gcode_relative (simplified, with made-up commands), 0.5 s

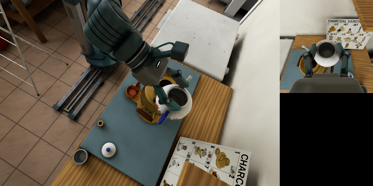R 802 -646 395, 85 4 -53, 5 -100 1, 61. Camera 746 -833 718, -10 39 -91, 88 47 11

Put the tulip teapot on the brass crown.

G91 G1 X-24.1 Y52.3 Z-5.0 A-0.1 B0.0 C-1.1 S47.2
